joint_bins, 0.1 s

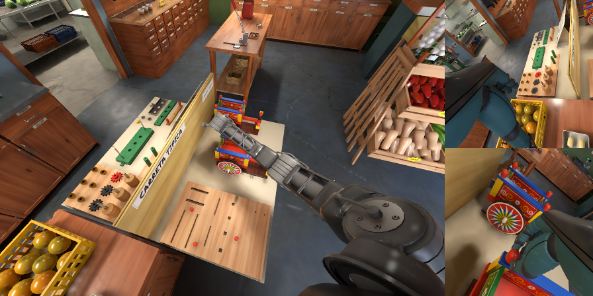R joints 33 28 -14 58 -3 -73 66, 627 -521 1068, -2 0 -100, 43 -90 -1, 5, tips 15 38 124, 24 66 126, 6 49 123, -10 43 57. L joints 36 79 6 114 98 -96 2, 420 401 1542, 0 0 -100, -88 47 0, 96, tips 15 12 123, 21 -106 124, 4 -106 125, -13 -107 122. Torso joints 732. Base. Head -48 55. Camera 209 -54 1806, 39 -43 -81, -74 -67 0

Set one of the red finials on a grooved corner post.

128 127 128 126 128 129 128 0 128 128 128 128 128 128 128 128 128 128 128 128 128 128 128 128 128 128 128 255 128 128 128 128 128 128 128 128 128 128 128 128 128 128 128 128 128 128
